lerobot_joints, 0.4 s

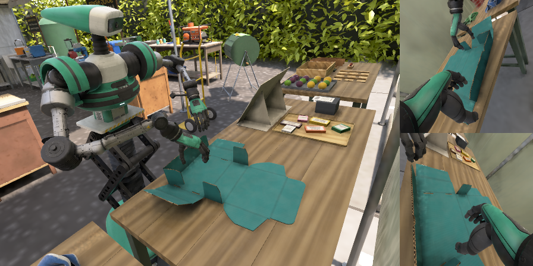R joints 45 38 -52 106 49 -65 8, 494 -59 106, 1 -1 -100, 72 69 0, 64, tips 15 7 124, 21 88 126, 4 86 125, -13 87 122, -27 88 109. L joints -15 76 -5 137 55 -40 3, 365 199 110, 14 -1 -99, -69 72 -10, 74, tips 15 -2 124, 21 -91 125, 4 -91 125, -12 -92 121, -27 -92 108. Torso joints 287. Base. Camera 944 -680 618, -49 74 -46, 86 51 -9
{"right_j1.pos": 45.4, "right_j2.pos": 37.7, "right_j3.pos": -52.2, "right_j4.pos": 105.9, "right_j5.pos": 48.9, "right_j6.pos": -64.8, "right_j7.pos": 8.4, "right_grip.pos": 67, "right_thumb_x.pos": 15.3, "right_thumb_y.pos": 7.5, "right_thumb_z.pos": 124.3, "right_index_x.pos": 21.1, "right_index_y.pos": 87.5, "right_index_z.pos": 125.9, "right_middle_x.pos": 4.0, "right_middle_y.pos": 86.2, "right_middle_z.pos": 125.3, "right_ring_x.pos": -12.6, "right_ring_y.pos": 87.0, "right_ring_z.pos": 121.7, "right_little_x.pos": -27.4, "right_little_y.pos": 88.2, "right_little_z.pos": 108.9, "left_j1.pos": -15.2, "left_j2.pos": 76.4, "left_j3.pos": -5.4, "left_j4.pos": 136.7, "left_j5.pos": 55.2, "left_j6.pos": -39.8, "left_j7.pos": 2.8, "left_grip.pos": 77, "left_thumb_x.pos": 15.1, "left_thumb_y.pos": -2.2, "left_thumb_z.pos": 124.1, "left_index_x.pos": 20.7, "left_index_y.pos": -91.1, "left_index_z.pos": 125.1, "left_middle_x.pos": 4.4, "left_middle_y.pos": -91.5, "left_middle_z.pos": 125.1, "left_ring_x.pos": -12.3, "left_ring_y.pos": -91.7, "left_ring_z.pos": 121.5, "left_little_x.pos": -27.2, "left_little_y.pos": -91.5, "left_little_z.pos": 108.4, "t1.pos": 286.9, "forward.pos": 0.0, "left.pos": 0.0, "turn_left.pos": 0.0}

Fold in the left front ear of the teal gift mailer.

{"right_j1.pos": 43.9, "right_j2.pos": 36.2, "right_j3.pos": -53.6, "right_j4.pos": 104.1, "right_j5.pos": 46.5, "right_j6.pos": -62.6, "right_j7.pos": 8.5, "right_grip.pos": 61, "right_thumb_x.pos": 15.3, "right_thumb_y.pos": 9.9, "right_thumb_z.pos": 124.4, "right_index_x.pos": 21.0, "right_index_y.pos": 83.8, "right_index_z.pos": 124.8, "right_middle_x.pos": 4.0, "right_middle_y.pos": 83.0, "right_middle_z.pos": 124.7, "right_ring_x.pos": -12.6, "right_ring_y.pos": 85.5, "right_ring_z.pos": 121.7, "right_little_x.pos": -27.4, "right_little_y.pos": 87.5, "right_little_z.pos": 108.9, "left_j1.pos": -42.0, "left_j2.pos": 73.3, "left_j3.pos": 19.1, "left_j4.pos": 139.5, "left_j5.pos": 59.3, "left_j6.pos": -37.3, "left_j7.pos": -7.0, "left_grip.pos": 76, "left_thumb_x.pos": 15.0, "left_thumb_y.pos": -2.2, "left_thumb_z.pos": 124.1, "left_index_x.pos": 20.7, "left_index_y.pos": -90.3, "left_index_z.pos": 125.1, "left_middle_x.pos": 4.4, "left_middle_y.pos": -91.0, "left_middle_z.pos": 125.1, "left_ring_x.pos": -12.4, "left_ring_y.pos": -91.6, "left_ring_z.pos": 121.5, "left_little_x.pos": -27.5, "left_little_y.pos": -93.5, "left_little_z.pos": 107.5, "t1.pos": 286.9, "forward.pos": 0.1, "left.pos": -0.1, "turn_left.pos": 0.0}
